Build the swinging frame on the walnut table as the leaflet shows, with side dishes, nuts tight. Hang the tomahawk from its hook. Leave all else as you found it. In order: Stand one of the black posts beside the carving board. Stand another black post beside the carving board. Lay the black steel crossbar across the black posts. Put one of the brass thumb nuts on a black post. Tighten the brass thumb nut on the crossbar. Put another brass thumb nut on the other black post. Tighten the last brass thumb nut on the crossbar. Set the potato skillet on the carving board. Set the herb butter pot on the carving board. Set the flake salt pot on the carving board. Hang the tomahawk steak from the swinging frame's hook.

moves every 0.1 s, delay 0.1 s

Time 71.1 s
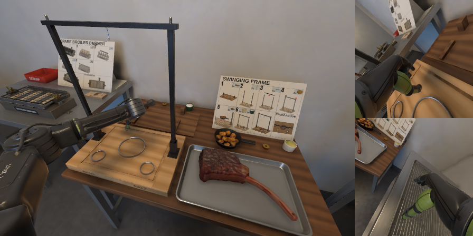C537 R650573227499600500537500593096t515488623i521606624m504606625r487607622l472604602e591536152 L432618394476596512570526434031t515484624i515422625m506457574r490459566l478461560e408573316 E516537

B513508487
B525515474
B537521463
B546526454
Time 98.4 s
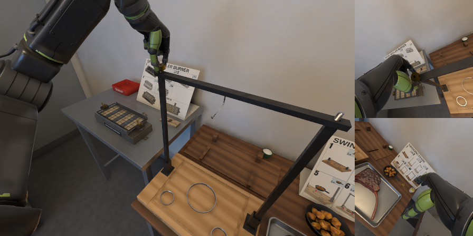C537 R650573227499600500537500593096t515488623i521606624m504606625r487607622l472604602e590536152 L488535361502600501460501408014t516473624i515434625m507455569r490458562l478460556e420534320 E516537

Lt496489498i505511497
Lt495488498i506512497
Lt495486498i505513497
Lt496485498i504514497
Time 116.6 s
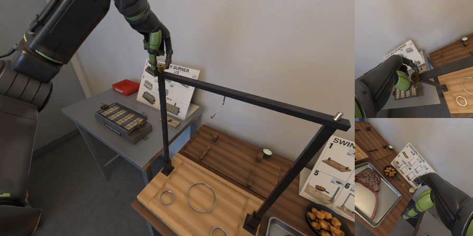C537 R650573227499600500537500593096t515488623i521606624m504606625r487607622l472604602e590536152 L487535361502600501460501408006t502468624i529440625m507455569r490458562l478460556e420534320 E516537

Lt495502500i504498500
Lt498504500i503496500
Lt504507500i496493500
L498500500t512509500i488492500
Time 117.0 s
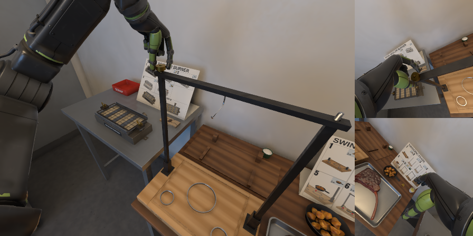C537 R650573227499600500537500593096t515488623i521606624m504606625r487607622l472604602e590536152 L488535361502600501460501408009t497470625i533437625m507455569r490458562l478460556e420534320 E516537

Lt517508500i483493500
Lt514503499i487498499
Lt509497499i494504499
Lt503490498i499510498
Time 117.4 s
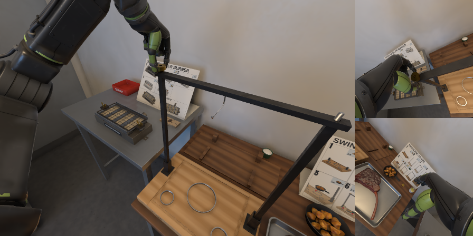C537 R650573227499600500537500593096t515488623i521606624m504606625r487607622l472604602e590536152 L487535361502600501460501408019t515477624i515431625m507455569r490458562l478460556e420534320 E516537

Lt501488498i501512498
Lt498489498i502511498
Lt497490498
Lt496490498i504511497
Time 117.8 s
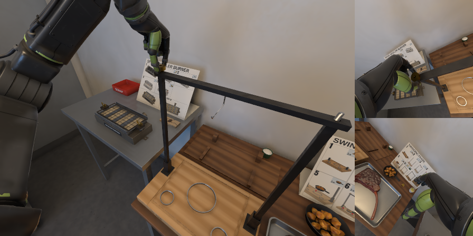C537 R650573227499600500537500593096t515488623i521606624m504606625r487607622l472604602e590536152 L487535361502600501460501408014t516473624i515434625m507455569r490458562l478460556e419534320 E516537

Lt495489498i504512497
Lt495488498i506512497
Lt495486498i505513497
Lt496485498i504513497
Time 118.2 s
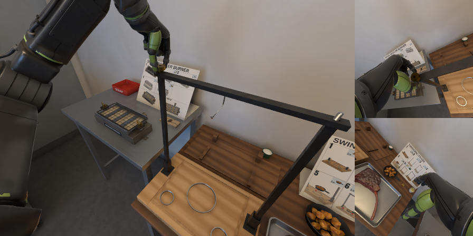C537 R650573227499600500537500593096t515488623i521606624m504606625r487607622l472604602e590536152 L487535361502600501460501408011t507472624i523436625m507455569r490458562l478460556e419534320 E516537

Lt498485498i502514497
hold
Lt497498500i504503500
Lt496501500i505499499
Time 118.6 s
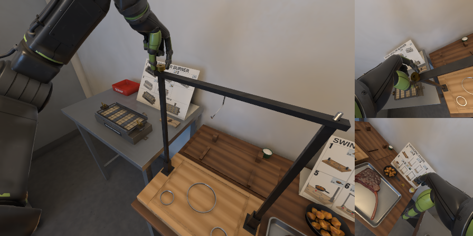C537 R650573227499600500537500593096t515488623i521606624m504606625r487607622l472604602e590536152 L487535361502600501460501408005t501467624i529440625m507455569r490458562l478460556e420534320 E516537

Lt496502500i504498499
Lt501505500i498494500
Lt509509500i491492500
Lt516509500i484492500
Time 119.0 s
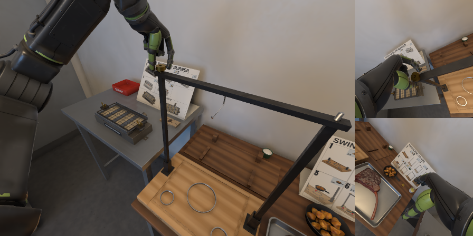C537 R650573227499600500537500593096t515488623i521606624m504606625r487607622l472604602e590536152 L487535361502600501460501408010t499470624i531436625m507455569r490458562l478460556e420534320 E516537

Lt517506500i485495500
Lt511500500i491501500
Lt505493499i498508499
Lt501488498i501513498
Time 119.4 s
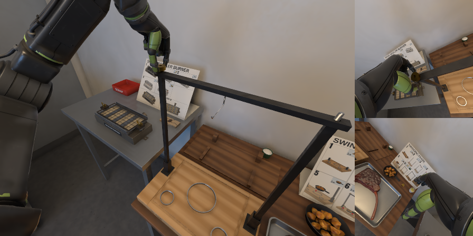C537 R650573227499600500537500593096t515488623i521606624m504606625r487607622l472604602e590536152 L487535361502600501460501408019t517477624i515431625m507455569r490458562l478460556e419534320 E516537

Lt498488498i502512498
Lt497490498
Lt496490498i502511497
Lt496489498i504511497
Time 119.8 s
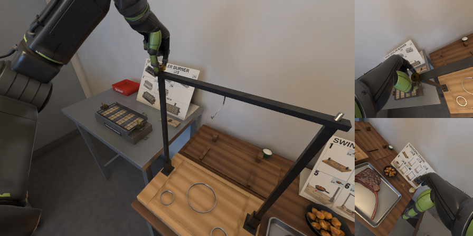C537 R650573227499600500537500593096t515488623i521606624m504606625r487607622l472604602e590536152 L487535361502600501460501408014t515474624i516434625m507455569r490458562l478460556e419534320 E516537

Lt495488498i505512497
Lt495487498i505512497
Lt496486498i504513497
Lt498485498i503513497
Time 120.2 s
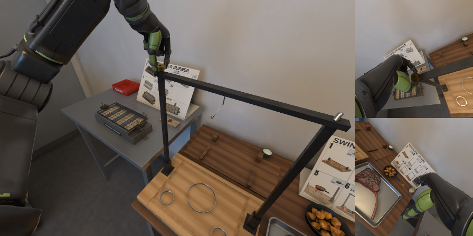C537 R650573227499600500537500593096t515488623i521606624m504606625r487607622l472604602e590536152 L487535361502600501460501408012t507472624i523436625m507455569r490458562l478460556e419534320 E516537

Lt500485498i502513497
Lt496496500i504504500
Lt496500500i504501500
Lt496502500i504498500
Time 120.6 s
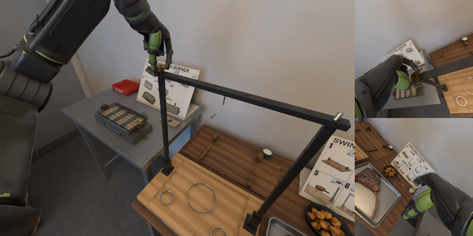C537 R650573227499600500537500593096t515488623i521606624m504606625r487607622l472604602e590536152 L487535361502600501460501408005t500467624i531440626m507455569r490458562l478460556e420534320 E516537

L499500500t499504500i501496500
Lt505507500i494493500
Lt514509500i487492500
Lt517507500i483494500
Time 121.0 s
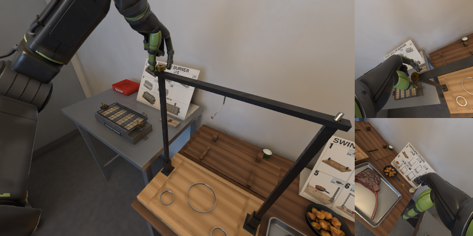C537 R650573227499600500537500593096t515488623i521606624m504606625r487607622l472604602e590536152 L488535361502600501460501408013t501472624i529434625m507455569r490458562l478460556e420534320 E516537

Lt513502499i488498499
Lt507495499i495505499
Lt502490498i500511498
Lt501488498i502513498
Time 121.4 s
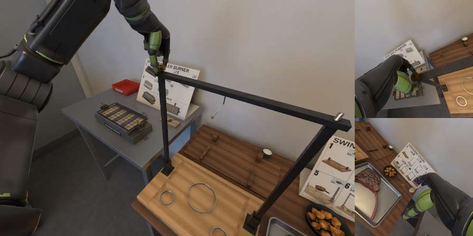C537 R650573227499600500537500593096t515488623i521606624m504606625r487607622l472604602e590536152 L488535361502600501460501408016t517475624i515432625m507455569r490458562l478460556e420534320 E516537

Lt498490498
Lt497490498
Lt495489498i503511497
Lt495488498i505512497
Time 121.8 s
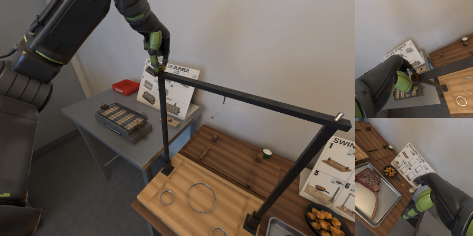C537 R650573227499600500537500593096t515488623i521606624m504606625r487607622l472604602e590536152 L488535361502600501460501408014t514473624i516434625m507455569r490458562l478460556e420534320 E516537

Lt495487498i506512497
Lt496486498i506513497
Lt497486498i504514496
Lt499486499i502514497
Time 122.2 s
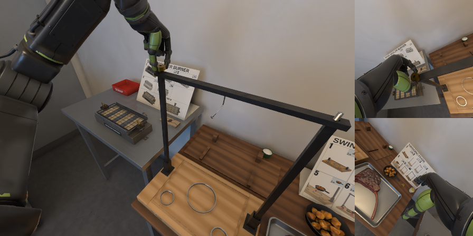C537 R650573227499600500537500593096t515488623i521606624m504606625r487607622l472604602e590536152 L488535361502600501460501408010t505470624i525437625m507455569r490458562l478460556e420534320 E516537

Lt501487499i499513497
Lt497499500i503501500
Lt496502500i504498500
Lt497503500i503497500
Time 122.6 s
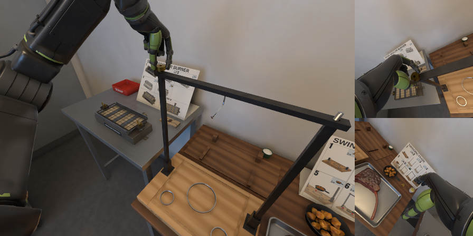C537 R650573227499600500537500593096t515488623i521606624m504606625r487607622l472604602e590536152 L488535361502600501460501408005t500467624i531440625m507455569r490458562l478460556e420534320 E516537

Lt502506500i497494500
Lt510508500i489492500
Lt517508500i484492500
Lt515505500i486496500
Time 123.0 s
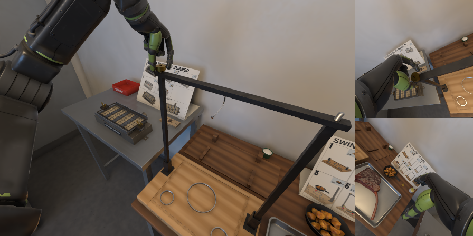C537 R650573227499600500537500593096t515488623i521606624m504606625r487607622l472604602e590536152 L488535361502600501460501408016t504474625i525433625m507455569r490458562l478460556e420534320 E516537

Lt509499499i492502499
Lt504492498i498509498
Lt501488498i501513498
Lt498489498i502512498
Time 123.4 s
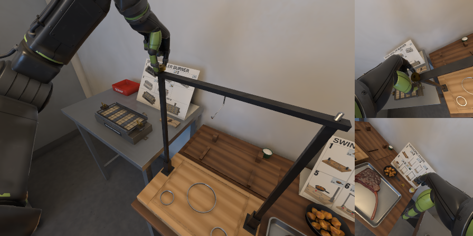C537 R650573227499600500537500593096t515488623i521606624m504606625r487607622l472604602e590536152 L488535361502600501460501408015t516474624i515433625m507455569r490458562l478460556e420534320 E516537

hold
Lt496490498i503511497
Lt496489498i505511497
Lt495488498i506512497
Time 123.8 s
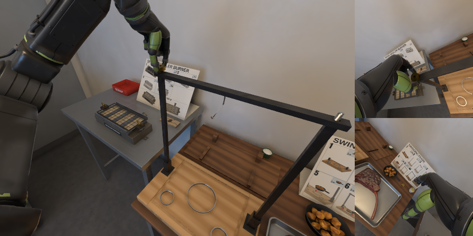C537 R650573227499600500537500593096t515488623i521606624m504606625r487607622l472604602e590536152 L488535361502600501460501408014t512473624i518434625m507455569r490458562l478460556e420534320 E516537

Lt496486498i506512497
Lt496486498i504513497
Lt498486499i502514497
Lt500486499
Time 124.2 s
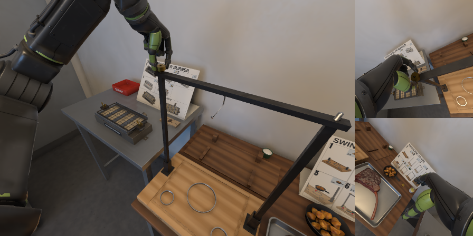C537 R650573227499600500537500593096t515488623i521606624m504606625r487607622l472604602e590536152 L488535361502600501460501408009t504470624i527437625m507455569r490458562l478460556e420534320 E516537

Lt497497500i503503500
Lt496500500i504500500
Lt496502500i504498500
Lt500504500i500496500
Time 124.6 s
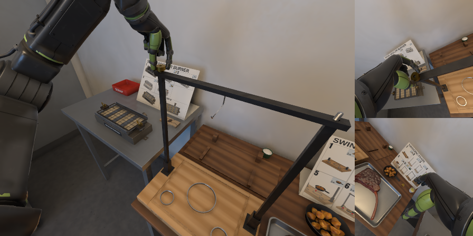C537 R650573227499600500537500593096t515488623i521606624m504606625r487607622l472604602e590536152 L488535361502600501460501408006t498468624i532440625m507455569r490458562l478460556e420534320 E516537

L498500500t508508500i493492500
Lt515509500i486492500
Lt517507499i484494499
Lt512501499i490500499
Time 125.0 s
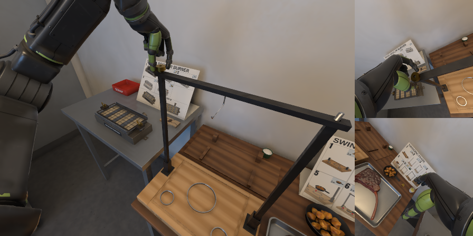C537 R650573227499600500537500593096t515488623i521606624m504606625r487607622l472604602e590536152 L487535361502600501460501408018t509476625i522431626m507455569r490458562l478460556e419534320 E516537

Lt506494499i496506499
Lt501489498i500511498
Lt500488498i501512498
Lt497490498
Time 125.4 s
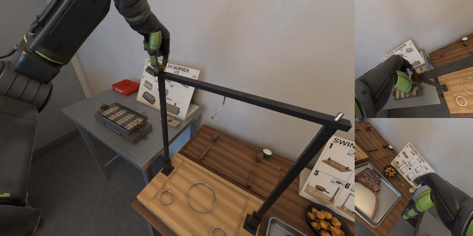C537 R650573227499600500537500593096t515488623i521606624m504606625r487607622l472604602e590536152 L487535361502600501460501408015t517473624i515433625m507455569r490458562l478460556e419534320 E516537

Lt497490498i503511497
Lt495489498i504512497
Lt495488498i506512497
Lt495487498i506512497
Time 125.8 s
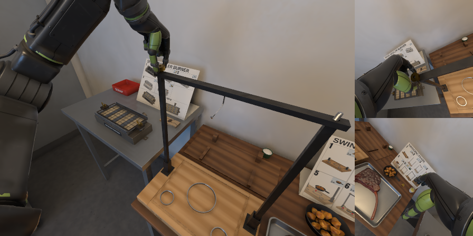C537 R650573227499600500537500593096t515488623i521606624m504606625r487607622l472604602e590536152 L487535361502600501460501408014t512473624i519434625m507455569r490458562l478460556e419534320 E516537

Lt496486498i505513497
Lt497486498i503514497
Lt499486499i501514497
Lt501487499
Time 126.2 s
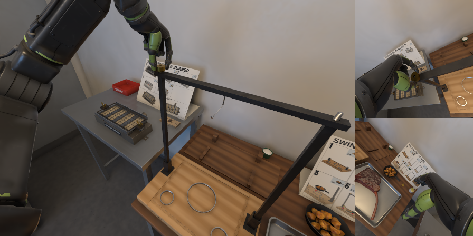C537 R650573227499600500537500593096t515488623i521606624m504606625r487607622l472604602e590536152 L487535361502600501460501408007t502468624i528439625m507455569r490458562l478460556e419534320 E516537

Lt496499500i503501500
Lt495502500i504498500
Lt497504500i502496500
Lt504507500i496493500
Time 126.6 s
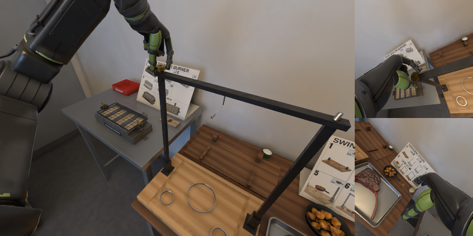C537 R650573227499600500537500593096t515488623i521606624m504606625r487607622l472604602e590536152 L487535361502600501460501408008t497469624i533439625m507455569r490458562l478460556e419534320 E516537

Lt513509500i489492500
Lt518508500i484493500
Lt514503499i487497499
Lt508497499i493504499
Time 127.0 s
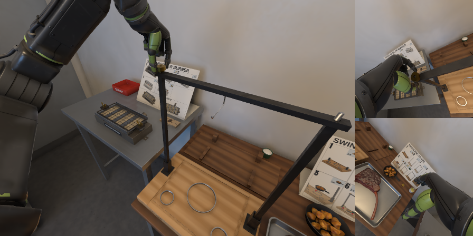C537 R650573227499600500537500593096t515488623i521606624m504606625r487607622l472604602e590536152 L487535361502600501460501408020t514477625i517430625m507455569r490458562l478460556e419534320 E516537

Lt503490498i499510498
Lt501487498i501513498
Lt498489498i502511498
Lt497490498
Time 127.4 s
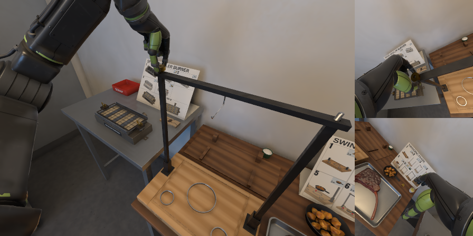C537 R650573227499600500537500593096t515488623i521606624m504606625r487607622l472604602e590536152 L487535361502600501460501408014t517473624i515433625m507455569r490458562l478460556e419534320 E516537

Lt496490498i504511497
Lt495489498i505512497
Lt495488498i506512497
Lt495486498i505513497
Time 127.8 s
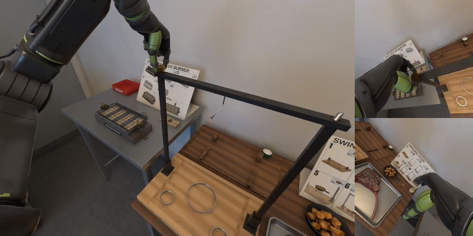C537 R650573227499600500537500593096t515488623i521606624m504606625r487607622l472604602e590536152 L487535361502600501460501408013t510473624i521435625m507455569r490458562l478460556e419534320 E516537

Lt497486498i504513497
Lt498485498i502514497
hold
Lt497498500i503502500
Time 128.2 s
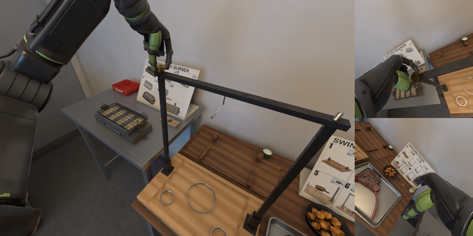C537 R650573227499600500537500593096t515488623i521606624m504606625r487607622l472604602e590536152 L487535361502600501460501408005t501467624i529440625m507455569r490458562l478460556e419534320 E516537

Lt496501500i504499500
Lt496503500i503498499
Lt501505500i499495500
Lt509508500i491492500
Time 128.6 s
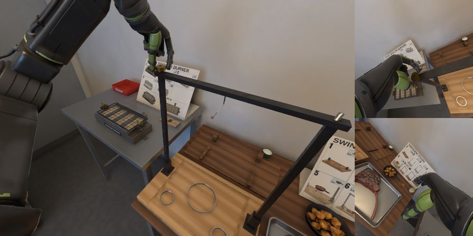C537 R650573227499600500537500593096t515488623i521606624m504606625r487607622l472604602e590536152 L487535361502600501460501408009t497470624i532438625m507455569r490458562l478460556e419534320 E516537

Lt516509500i485492500
Lt517506500i485495500
Lt511500500i491501500
Lt505493499i497507499
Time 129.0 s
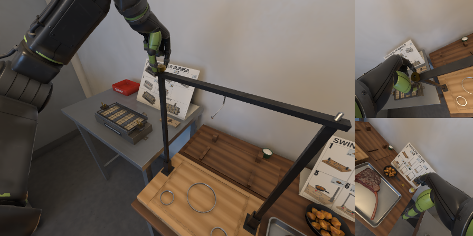C537 R650573227499600500537500593096t515488623i521606624m504606625r487607622l472604602e590536152 L487535361502600501460501408020t516477624i515430625m507455569r490458562l478460556e419534320 E516537

Lt501488498i501512498
Lt498489498i502512498
Lt497490498
Lt496490498i502511497
Lt496489498i504511497
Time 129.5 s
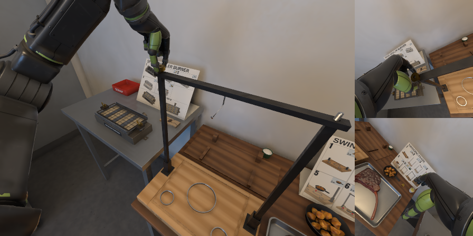C537 R650573227499600500537500593096t515488623i521606624m504606625r487607622l472604602e590536152 L487535361502600501460501408014t515474624i516434625m507455569r490458562l478460556e419534320 E516537

Lt495488498i505512497
Lt495486498i506512497
Lt495485498i504513497
Lt497485498i503514497
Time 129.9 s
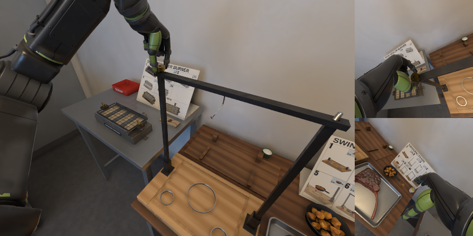C537 R650573227499600500537500593096t515488623i521606624m504606625r487607622l472604602e590536152 L487535361502600501460501408012t507472624i524436625m507455569r490458562l478460556e419534320 E516537

Lt499486499
Lt497497500i504504499
Lt496500500i504500500
Lt496502500i505498500
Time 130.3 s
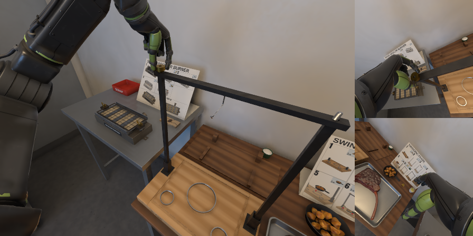C537 R650573227499600500537500593096t515488623i521606624m504606625r487607622l472604602e590536152 L487535361502600501460501408006t500468624i530440625m507455569r490458562l478460556e419534320 E516537

Lt499503500i501496500
Lt506507500i494493500
Lt514509500i486492500
Lt517507500i483494500
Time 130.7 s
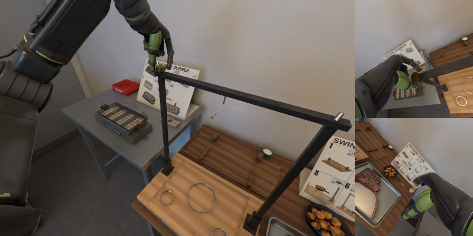C537 R650573227499600500537500593096t515488623i521606624m504606625r487607622l472604602e590536152 L487535361502600501460501408013t501472625i529434625m507455569r490458562l478460556e419534320 E516537

Lt513502499i488498499
Lt507495499i495505499
Lt502490498i500511498
Lt501488498i502513498
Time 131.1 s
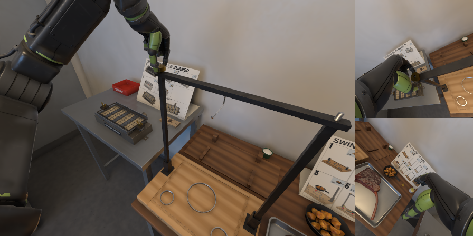C537 R650573227499600500537500593096t515488623i521606624m504606625r487607622l472604602e590536152 L487535361502600501460501408016t517475624i515432625m507455569r490458562l478460556e419534320 E516537

Lt498490498
Lt497490498i503511497
Lt496489498i504511497
Lt495488498i505512497
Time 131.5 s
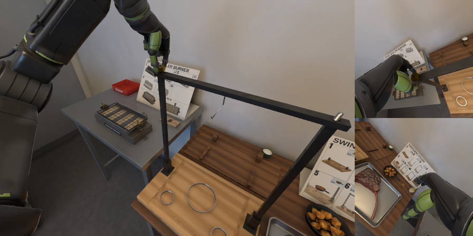C537 R650573227499600500537500593096t515488623i521606624m504606625r487607622l472604602e590536152 L487535361502600501460501408014t514474624i517434625m507455569r490458562l478460556e419534320 E516537

Lt494487498i505512497
Lt495486498i505513497
Lt497485498i504513497
Lt499485498i502513497
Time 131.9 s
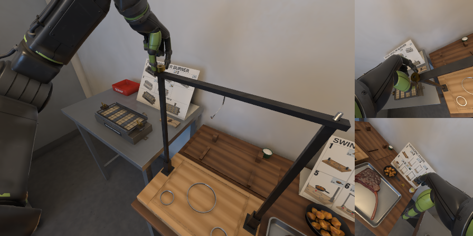C537 R650573227499600500537500593096t515488623i521606624m504606625r487607622l472604602e590536152 L487535361502600501460501408009t504470624i527438625m507455569r490458562l478460556e419534320 E516537

Li499513497
Lt496499500i502502500
Lt496502500i504498500
Lt497503500
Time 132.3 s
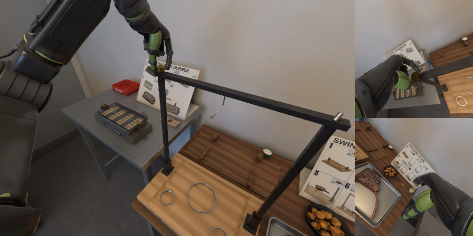C537 R650573227499600500537500593096t515488623i521606624m504606625r487607622l472604602e590536152 L487535361502600501460501408006t499468624i531440625m507455569r490458562l478460556e419534320 E516537

Lt503506500i498494500
Lt510509500i489492500
L499500500t516508500i483492500
Lt515504500i486496500
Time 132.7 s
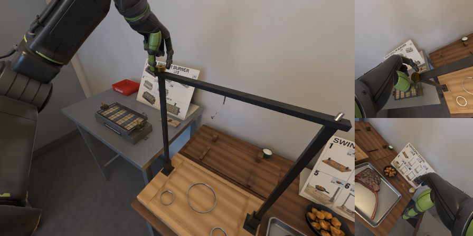C537 R650573227499600500537500593096t515488623i521606624m504606625r487607622l472604602e590536152 L488535361502600501460501408018t507476624i522431625m507455569r490458562l478460556e419534320 E516537

Lt510498499i493502499
Lt504492499i498509499
Lt501488498i501513498
Lt498489498
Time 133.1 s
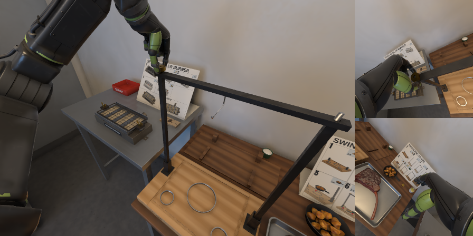C537 R650573227499600500537500593096t515488623i521606624m504606625r487607622l472604602e590536152 L488535361502600501460501408015t517474624i515433625m507455569r490458562l478460556e420534320 E516537

Lt497490498i502511497
Lt496490498i503511497
Lt496489498i505511497
Lt495488498i505512497
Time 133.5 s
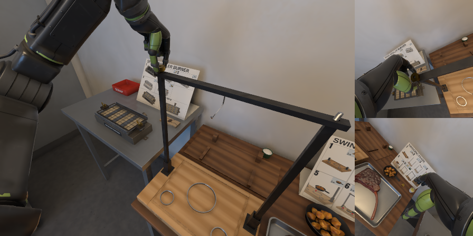C537 R650573227499600500537500593096t515488623i521606624m504606625r487607622l472604602e590536152 L488535361502600501460501408014t513474624i518434625m507455569r490458562l478460556e419534320 E516537

Lt495486498i505512497
Lt496486498i504513497
Lt498485498i503514497
hold
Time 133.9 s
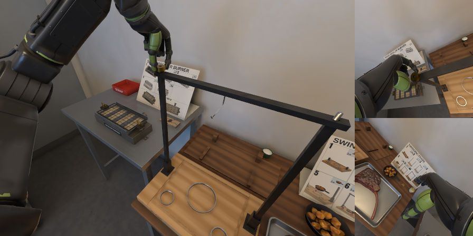C537 R650573227499600500537500593096t515488623i521606624m504606625r487607622l472604602e590536152 L488535361502600501460501408008t503469624i527438625m507455569r490458562l478460556e420534320 E516537

Lt496497500i503503499
Lt495500500i504500499
Lt495502500i504498499
Lt500504500i500496500
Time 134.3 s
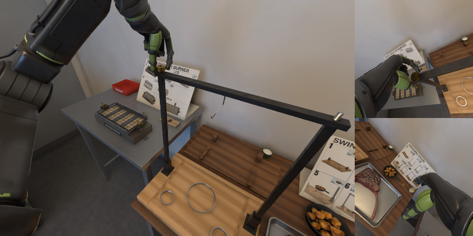C537 R650573227499600500537500593096t515488623i521606624m504606625r487607622l472604602e590536152 L488535361502600501460501408006t497468624i532439624m507455569r490458562l478460556e420534320 E516537

Lt508508500i493492500
Lt516509500i486492500
Lt517507500i484494500
Lt512501499i490500500
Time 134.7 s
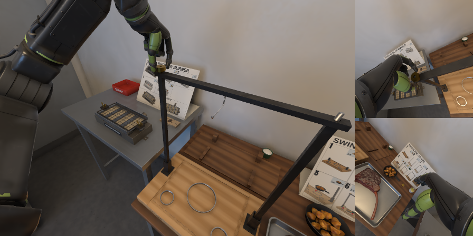C537 R650573227499600500537500593096t515488623i521606624m504606625r487607622l472604602e590536152 L488535361502600501460501408020t511477624i519430625m507455569r490458562l478460556e420534320 E516537

Lt506494499i496506500
Lt502488498i501512498
Lt500488498i501512498
Lt497490498
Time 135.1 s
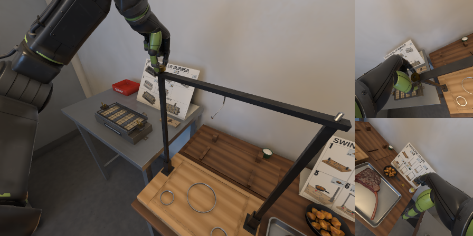C537 R650573227499600500537500593096t515488623i521606624m504606625r487607622l472604602e590536152 L488535361502600501460501408014t517473624i515434625m507455569r490458562l478460556e420534320 E516537

Lt496490498i502511497
Lt496489498i504511497
Lt495488498i506512497
Lt495487498i506512497
Lt495486498i505513497
